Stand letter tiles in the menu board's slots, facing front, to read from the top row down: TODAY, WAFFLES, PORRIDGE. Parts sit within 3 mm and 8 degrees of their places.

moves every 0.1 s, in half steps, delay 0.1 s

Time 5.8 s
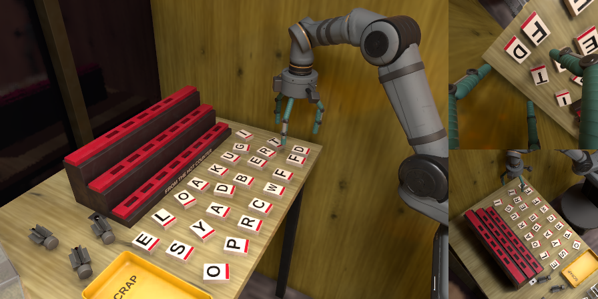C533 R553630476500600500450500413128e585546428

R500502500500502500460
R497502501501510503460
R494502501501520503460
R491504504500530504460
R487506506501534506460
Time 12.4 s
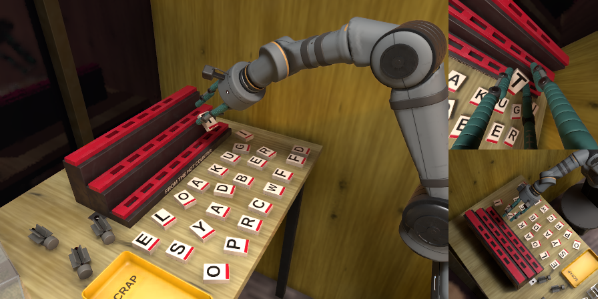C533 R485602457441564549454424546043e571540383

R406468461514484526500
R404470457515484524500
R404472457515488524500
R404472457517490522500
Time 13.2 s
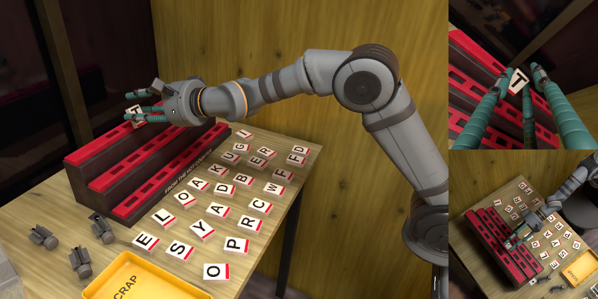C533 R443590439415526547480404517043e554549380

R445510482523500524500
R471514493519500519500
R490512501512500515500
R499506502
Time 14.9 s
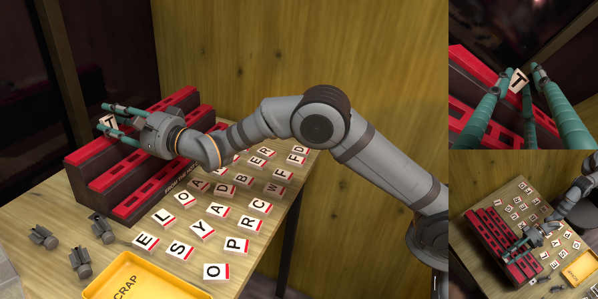C533 R430595435413500549501400502043e541565380

hold
hold
R501502498
hold
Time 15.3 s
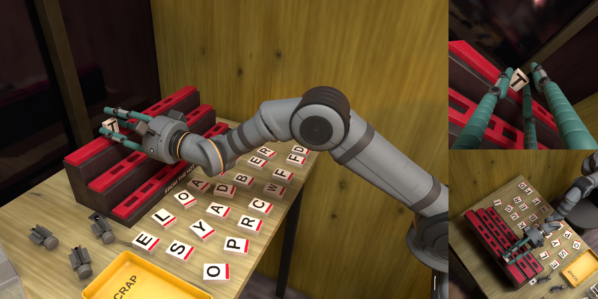C533 R431597435413499549502400502043e541565379

R501502498500500500506
hold
hold
hold
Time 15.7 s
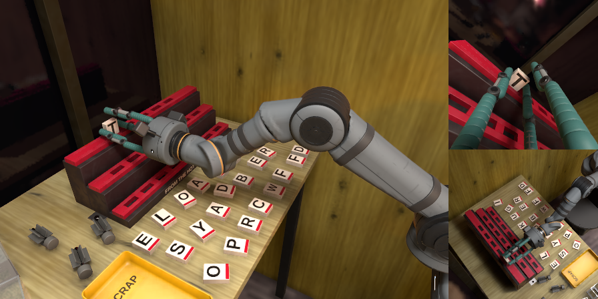C533 R431598434413499549502400502049e541566379

R503498499499500497500
R514492493493500488500
R529484485488498478500
R537478479488490474500
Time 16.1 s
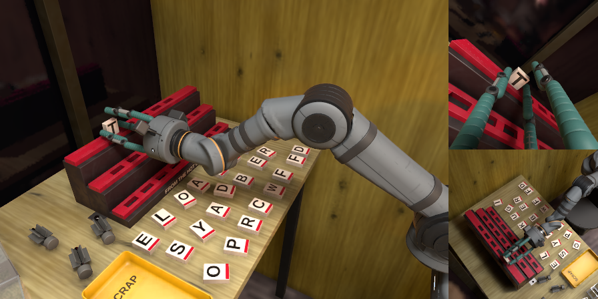C533 R432598434413504549498400504050e543562378

R540486478489484472500
R553504477487482473500
R566522471485482471500
R572540470482486472500
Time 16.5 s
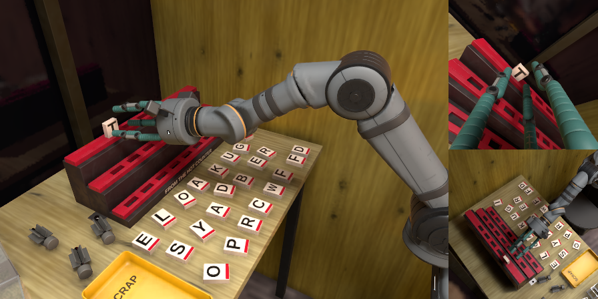C533 R442595428411526539477403511049e555548379

R570554471481492471500
R565562473481502471500
R559564474480510473500
R551564473481514474500
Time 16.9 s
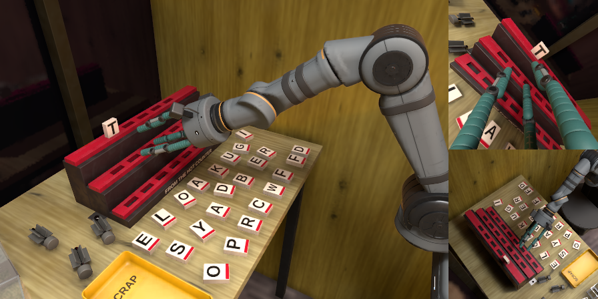C533 R458605422417548530457413523050e566540380

R543560480483518475500
R538558482486522474500
R532554483487526475500
R527550487489528476500e474534452
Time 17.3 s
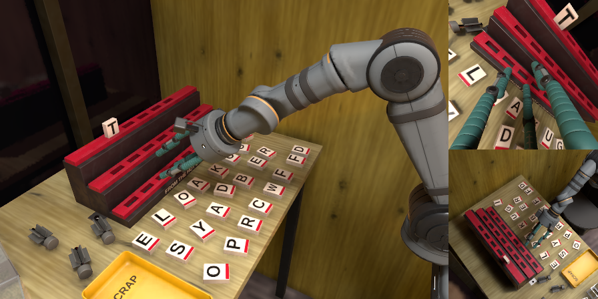C533 R467618417432566532446426540050e565541372

R522544495493528477500e469532471
R512536503493528477500e460536484
R504528500495528478500e457534494
R503518499496522481500e462528500
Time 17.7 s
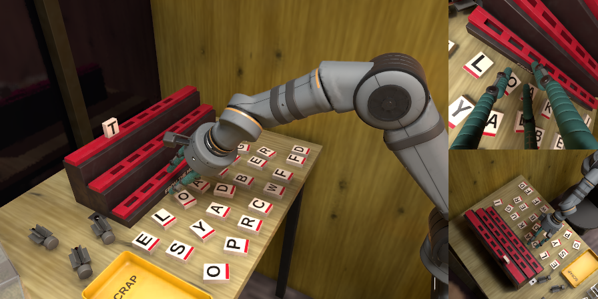C533 R472628415452579538444439556050e558548365

R502510501497516486500
R500504500498508492500
hold
hold
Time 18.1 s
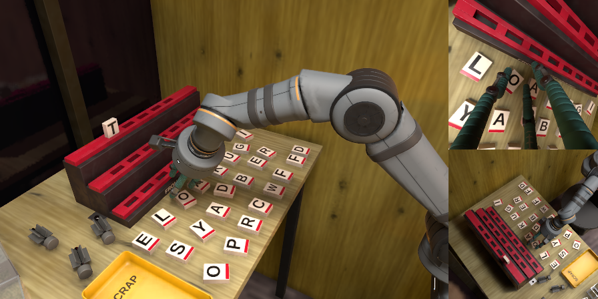C533 R472631415466585541445447564050e551553366

hold
R499516497499500502505
R499532497
R500530500
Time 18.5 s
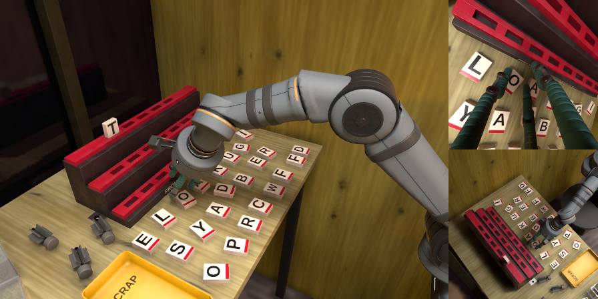C533 R472632415466585541445447565050e551553366

R500516500
R500506500
hold
hold
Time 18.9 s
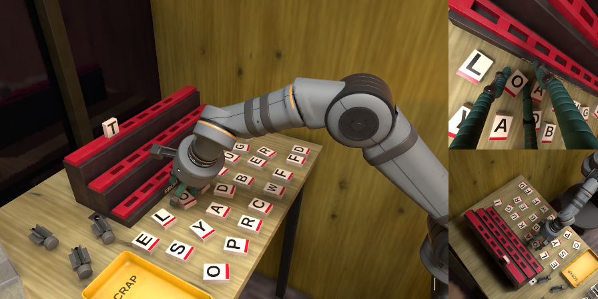C533 R472636415466585541445447565055e550555366

R500502500500502500487
hold
R500500500500500500500
R501500503
hold
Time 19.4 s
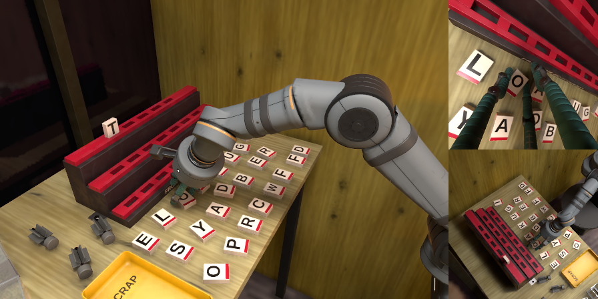C533 R472636415466585541446447565044e550555366

hold
R500496500501496506500
R500488500503490514500
R500474500506484520500
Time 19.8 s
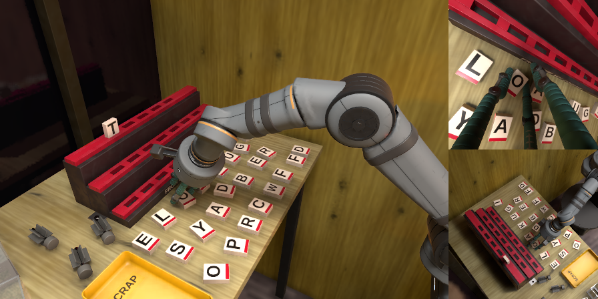C533 R472636415464584541446446564043e551554366

R496462502509480527500
R490454508511478528500
R483450515511478528500
R478448524513480527500
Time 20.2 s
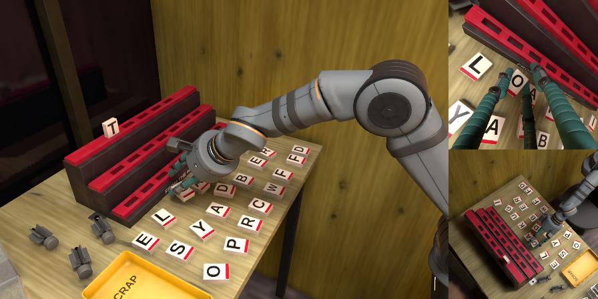C533 R471629416443573539449432553043e561548364

R472448529516480527500
R467446529518480528500
R463446531518482528500
R462446533520484527500
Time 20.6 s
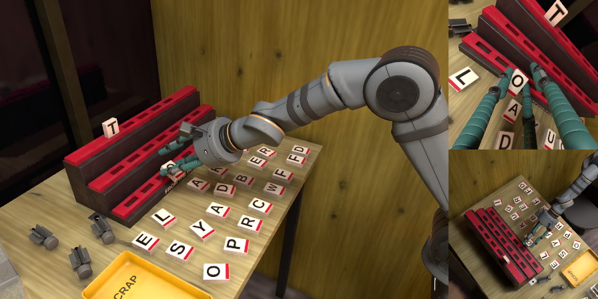C533 R467618421426557537457419539043e564545369

R460446536523488527500
R456446539525494528500
R455446537527498529500
R454448539526500531500
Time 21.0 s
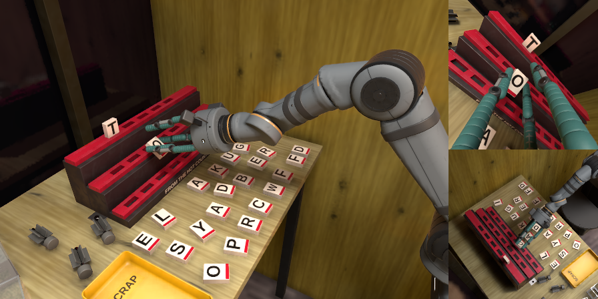C533 R457605430412531536474405518043e562549375

R451450543523504531500
R451456547523508531500
R451464543522508533500
R456478536519508533500e455588519
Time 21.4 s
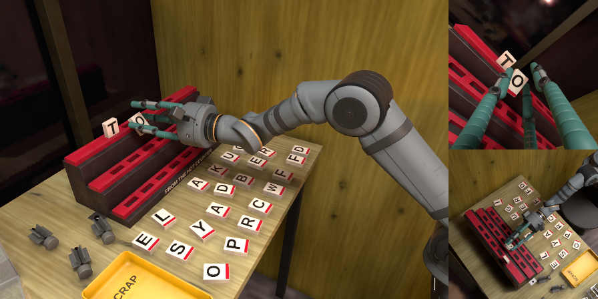C533 R446594440409504542496400500043e554560380

R463494531516510534500e451600516
R475504517513508532500
R487510509509506527500
R496510502505504518500
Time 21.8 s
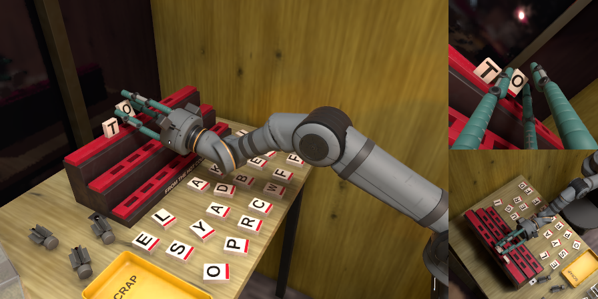C533 R438591446414476546520403487043e544579384

hold
hold
hold
R500502500500500500500
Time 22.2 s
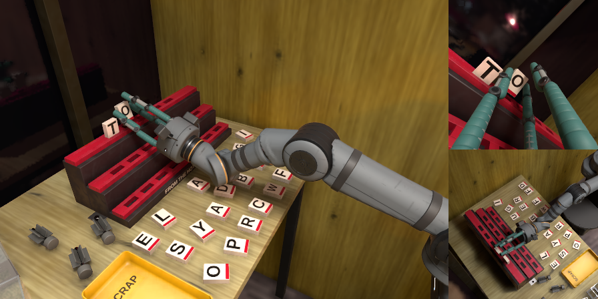C533 R438593447417469547527405484043e541586384

hold
R500500500
hold
R500504500
R501514503496500502500
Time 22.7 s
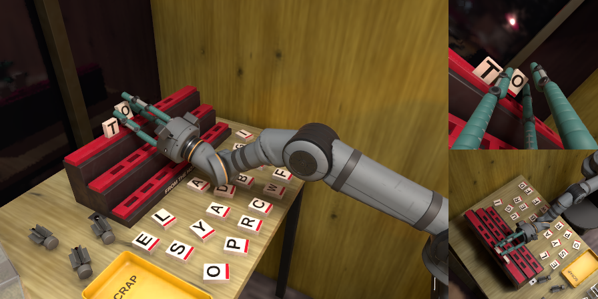C533 R438593447417469547527405484043e541586384

R501518503
R500518500
R503514499
R507512497
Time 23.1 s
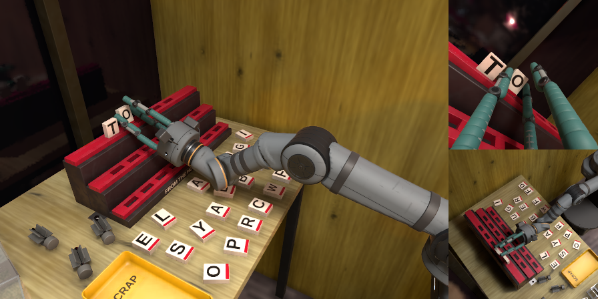C533 R438596447418468547528405486043e541588385

R509514496
R508508495
R507506497
hold
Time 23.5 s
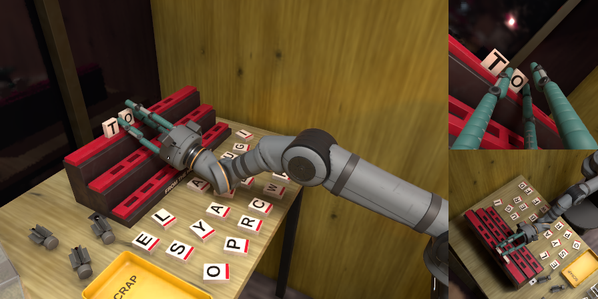C533 R439598446418468547528405485043e541589384

hold
hold
R500502500498500499506
hold
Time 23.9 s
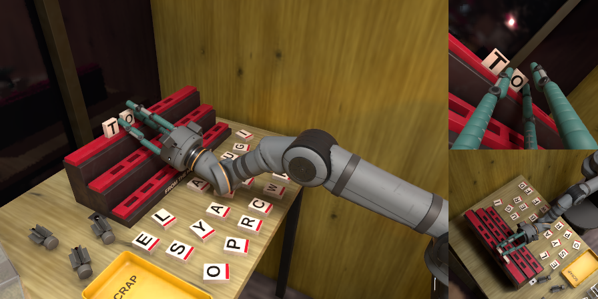C533 R440598446418468547528405485043e542589384

hold
hold
R508494495497500493500
R523488486490500482500
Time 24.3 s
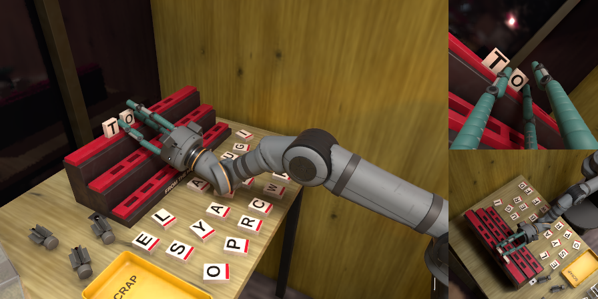C533 R440599446417470547527405486049e542589384

R533478481485498476500
R536478480481496471500
R540490483480498468500
R553500477480500468500
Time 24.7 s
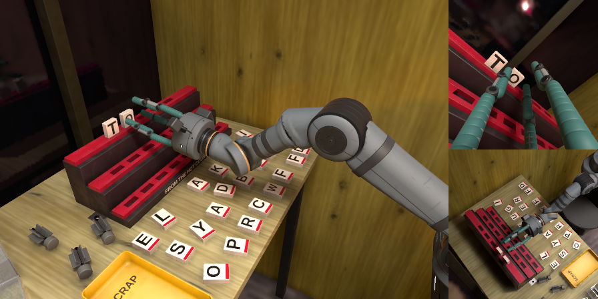C533 R447595442413492548509400498049e550570379

R562510473480500468500
R566522475481502467500
R563532476484502466500
R561534475484504466500
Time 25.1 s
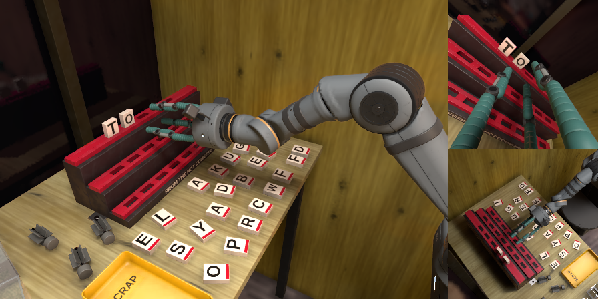C533 R461598436415520548485402513049e562553372

R560536477487504465500
R557540477488504464500
R556544479488502464500
R555544478490500463500
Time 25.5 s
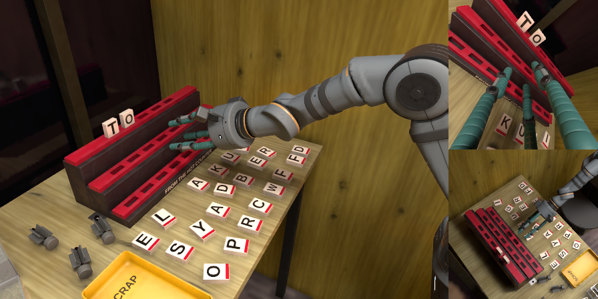C533 R474606431424546547461411523049e571544366

R553546480490498463500
R550548477489494465500
R549552484487492465500
R547554485485488467500
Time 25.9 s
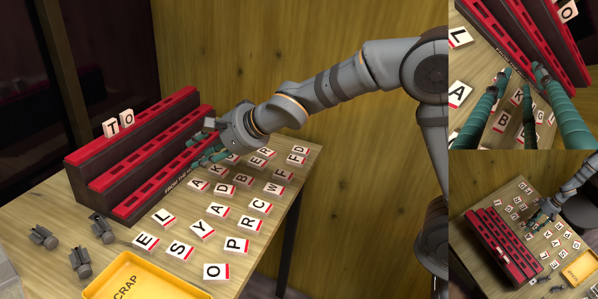C533 R485615426437565542441424527049e575538367

R541552484484484469500
R532548487482484469500
R521542490481482471500
R509534494478482472500
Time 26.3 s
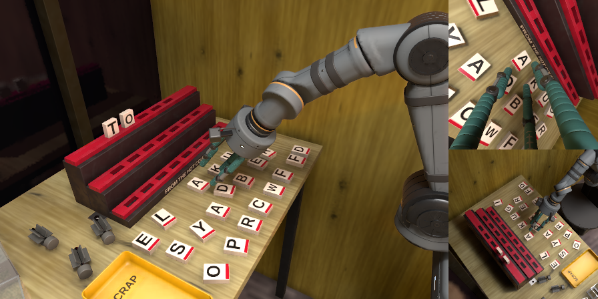C533 R495627423453584527420447528049e576536379

R502524497479484477500
R498516499483486482500
R498508499488490490500
hold
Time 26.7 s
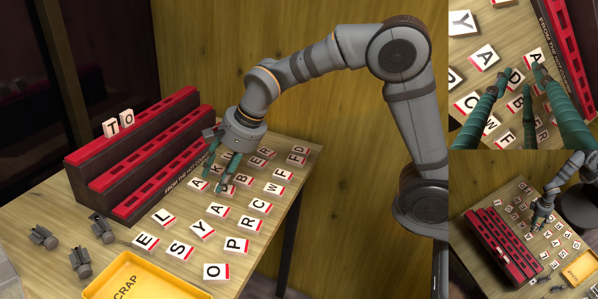C533 R496631422466593510410464524049e570539390

hold
hold
R497514501500500500504
R496528502
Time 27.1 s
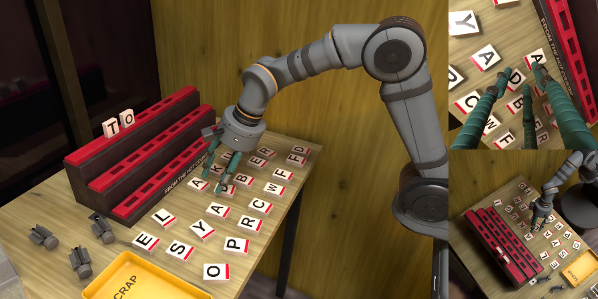C533 R495632422466594509409465524050e570540392

R497526501
R500516500
hold
hold
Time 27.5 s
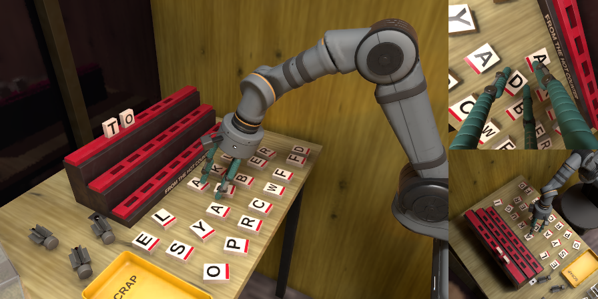C533 R495637422466594508409465524053e568541393

R500500500
hold
R500500500500500500488
hold
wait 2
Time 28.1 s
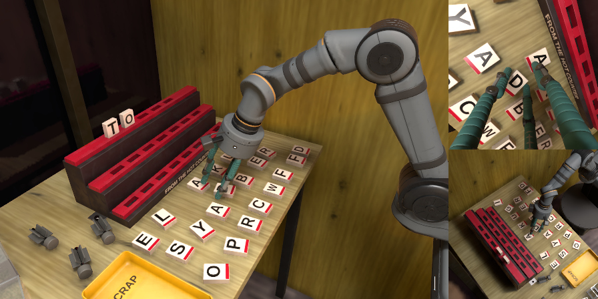C533 R495637422466594509409465524047e568541393

R500498500502502501500
R500488500504504509500
R498472503507504519500
R488452511510506525500
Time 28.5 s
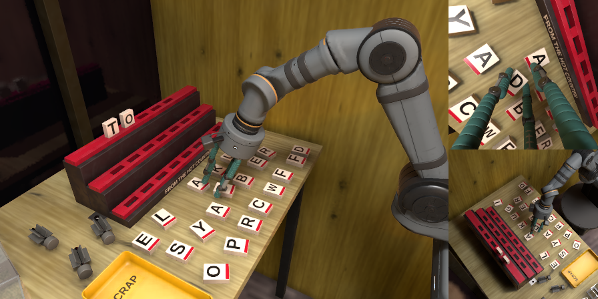C533 R495636422464593510411462525043e569540392

R475440520512508529500
R463438528514510530500
R454438535514510530500
R449442536513508532500
